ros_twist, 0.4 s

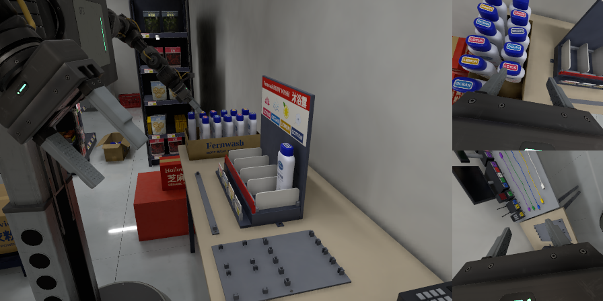R 312 -563 475, 63 -14 -77, -75 16 -64, 70. L 396 518 261, 64 5 -76, 8 -100 0, 82. Base. Camera 417 -879 607, 7 92 -38, 100 -8 -1

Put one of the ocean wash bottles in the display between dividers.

right_twist: {linear: {x: 0.000, y: 0.000, z: 0.000}, angular: {x: 0.00, y: 0.00, z: 0.00}}
right_gripper: {position: 0.070}
left_twist: {linear: {x: -0.110, y: 0.204, z: -0.039}, angular: {x: 0.00, y: -0.08, z: -0.01}}
left_gripper: {position: 0.082}
cmd_vel: {linear: {x: 0.000, y: 0.000}, angular: {z: 0.000}}
